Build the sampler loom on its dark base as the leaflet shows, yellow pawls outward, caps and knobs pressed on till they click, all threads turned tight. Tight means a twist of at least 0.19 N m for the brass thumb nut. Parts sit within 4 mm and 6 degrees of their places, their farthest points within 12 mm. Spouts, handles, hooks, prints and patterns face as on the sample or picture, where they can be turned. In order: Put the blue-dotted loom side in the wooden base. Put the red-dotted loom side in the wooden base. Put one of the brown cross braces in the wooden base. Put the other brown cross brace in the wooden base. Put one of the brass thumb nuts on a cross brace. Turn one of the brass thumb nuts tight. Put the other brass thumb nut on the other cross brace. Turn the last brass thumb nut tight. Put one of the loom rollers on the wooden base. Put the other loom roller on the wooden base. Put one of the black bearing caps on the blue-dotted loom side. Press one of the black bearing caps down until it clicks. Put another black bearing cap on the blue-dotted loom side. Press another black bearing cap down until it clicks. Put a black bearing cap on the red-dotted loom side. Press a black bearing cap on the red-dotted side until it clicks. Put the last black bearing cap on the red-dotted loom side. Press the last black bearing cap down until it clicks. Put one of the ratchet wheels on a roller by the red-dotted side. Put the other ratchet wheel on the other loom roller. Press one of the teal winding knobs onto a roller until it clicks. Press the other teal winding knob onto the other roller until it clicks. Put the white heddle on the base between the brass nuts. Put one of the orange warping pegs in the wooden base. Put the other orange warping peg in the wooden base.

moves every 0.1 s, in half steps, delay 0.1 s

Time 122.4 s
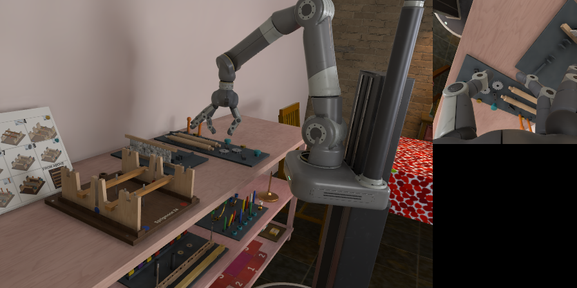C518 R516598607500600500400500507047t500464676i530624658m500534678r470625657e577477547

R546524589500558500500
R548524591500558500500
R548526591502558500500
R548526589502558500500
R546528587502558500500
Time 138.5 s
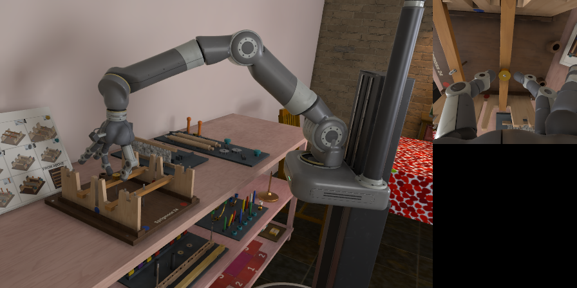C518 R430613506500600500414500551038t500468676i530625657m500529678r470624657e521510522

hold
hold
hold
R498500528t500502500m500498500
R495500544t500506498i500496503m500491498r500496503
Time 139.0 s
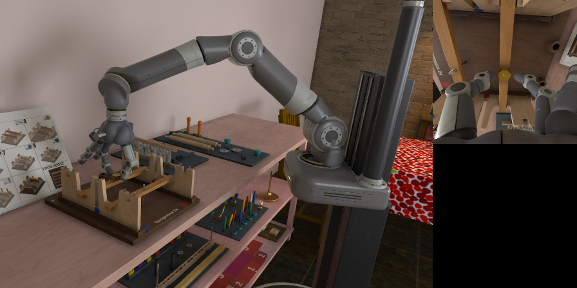C518 R430613506500600500414500551038t500468676i530625657m500529678r470624657e521510522

R476498500t500503499i500499500m500497499r500500501
R464500438t500507498i500496504m500491498r500496504
R487500423t500504500i500503498m500503501r500502498
R527504458t500506500m500504502
R556496522t500500501r500502498
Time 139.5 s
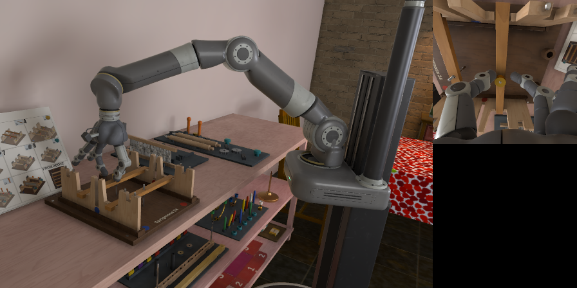C518 R426613501501600500414500551028t500471675i530623659m500522676r470623659e518514520

R551496567r500503497
R509502568t500499500r500503497
R464500537m500496499r500505496
R444502478m500499499r500503497
R451502433
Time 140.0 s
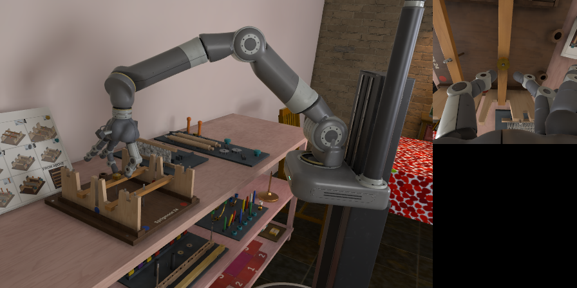C518 R430612512500600500414500551034t500471676i530625657m500528678r470620661e522509525

R489500431r500505496
R531504462t500506499r500505496
R556496520t500502499
R551496565t500501500r500503497e535452544
R509502570e507488540
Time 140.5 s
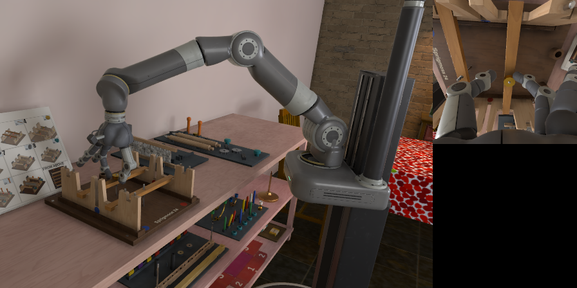C518 R431612502499600500414499551038t500470676i530625657m500531679r470623658e523509520

R465500541m500495499
R444502480m500498500
R451502433
R489500429
R531504462t500506499
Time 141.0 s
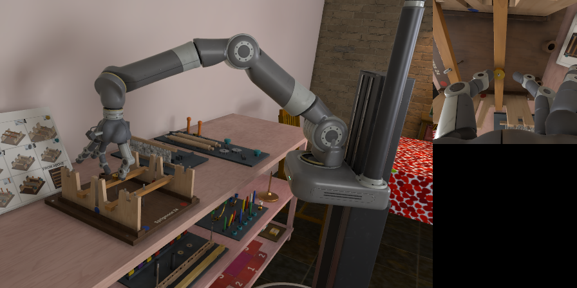C518 R426612505500600500414500551038t500465677i530625657m500527678r470625657e518514522

R556496522t500502499
R549496567
R509502570
R467502540
R444502480m500499500
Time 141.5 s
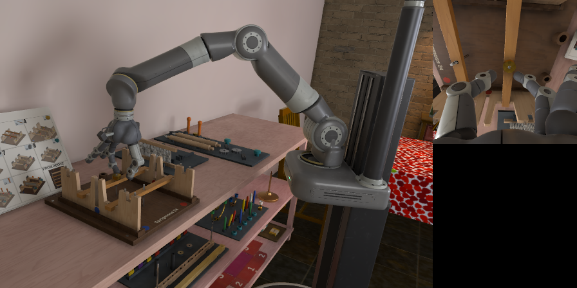C518 R433612510499600500414499551035t500470676i530625657m500528678r470625657e524506525

R451502433
R489500425t500504500
R527506450t500508499
R553498518t500503500
R551494565
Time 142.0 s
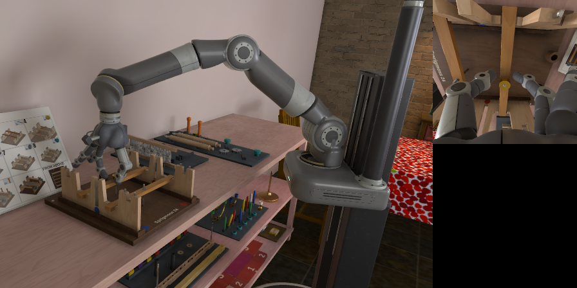C518 R428613500501600501414500551034t500470676i530625657m500527678r470625657e520512519

R511504543
R472506498498498498500m500495499
R469504482500478498500
R487502493502458500500
R500498504500450502500
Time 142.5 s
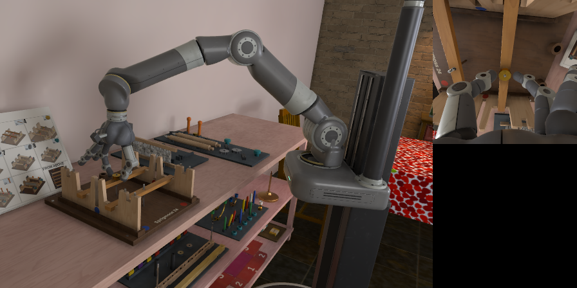C518 R429614505500600500410500544033t500471676i530625657m500527678r470625657e521510523

R502500502500450500500
R500502500500450500500
R500500500500454500500
R500498500500472500500
hold
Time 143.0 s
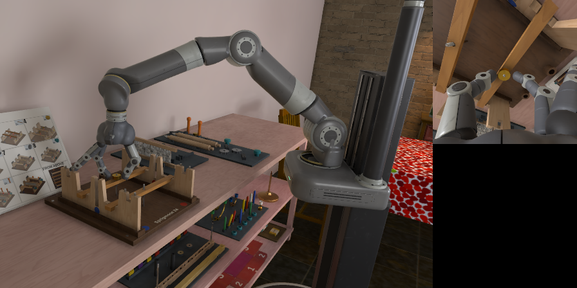C518 R429613506500600500400500498033t500471676i530625657m500527678r470625657e521511526

hold
hold
Rt500504500m500496500
Rt500508500m500492500
Rt500507498i500498501m500489497r500497502
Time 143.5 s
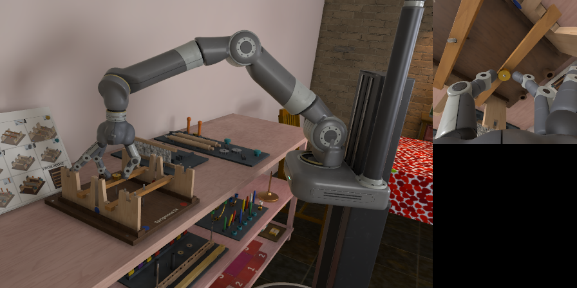C518 R429613506500600500400500494030t500472676i530625657m500525678r470625657e520511526

Rt500501500i500500499m500497500r500500501
Rt500502499i500501499m500497499
Rt500514496i500497502m500481493r500497503
Rt500524490i500494505m500466483r500494505
Rt500529487i500493506m500460478r500492506
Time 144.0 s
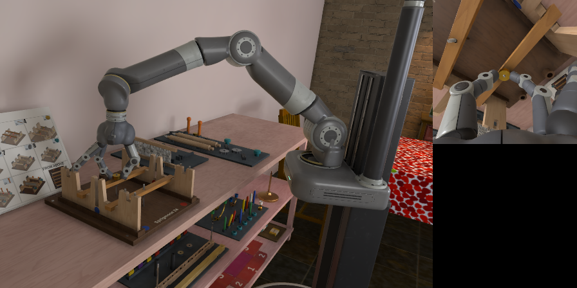C518 R429613506500600500400500494020t500476676i530622659m500519677r470622659e520511526

R500498500500502500500i500492506r500492506
R500498500500518500500t500528487i500492506m500460478r500492506
R500498500500536500500i500492505r500492505
R500498500500544500500i500492505r500492505
R500498500500546500500i500492505r500492505
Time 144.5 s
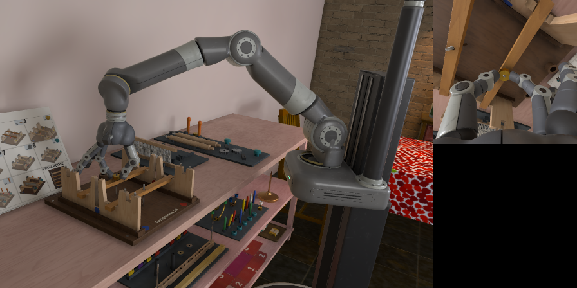C518 R429613506500600500401500513018t500477675i530611667m500518677r470610668e521511525

R500498500500546500500i500492505r500492505
R500498500500546500500i500492504r500492505
R500498500500546500500i500492504r500491504e500500498
R500498500500546500500i500493504
R500498500500546500500
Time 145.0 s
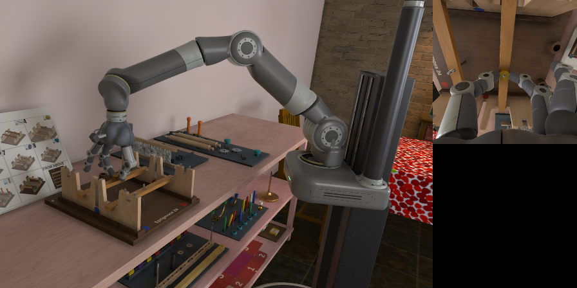C518 R430613506500600500415500553018t500477675i530599674m500518677r470597675e521510523

R500498500500544500500
R500498500500534500500
R500498500500522500500
R500498500500518500500
R500498500500518500500
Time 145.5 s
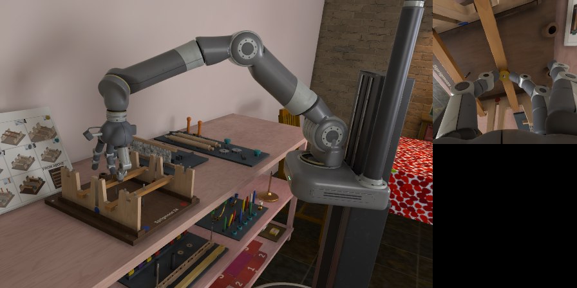C518 R430613506500600500435500576018t500477675i530595676m500519677r470595676e521510521

R500498500500518500500
R500498500500518500500
hold
hold
Rt500522491m500469485
